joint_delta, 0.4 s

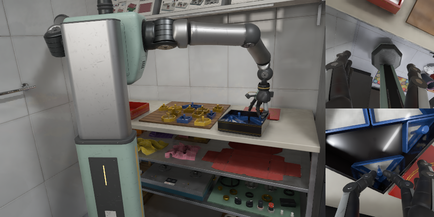R joints 72 83 -101 65 -59 13 59, 385 -705 61, 7 3 -100, 96 27 8, 13, tips 0 -16 145, 23 89 139, 0 15 147, -23 89 139. L joints 113 28 -127 132 -58 -1 -85, 371 135 166, 0 0 -100, -4 -100 0, 126, tips 0 76 145, 23 -74 147, 0 -74 147, -23 -74 147. Torso joints 786. Base. Camera -952 -377 495, 95 16 -27, 15 -99 -7

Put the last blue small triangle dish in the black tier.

R551525540568416457455511t500494500i500509494m500505500r500509494 L500501500500500500499500 B500500500
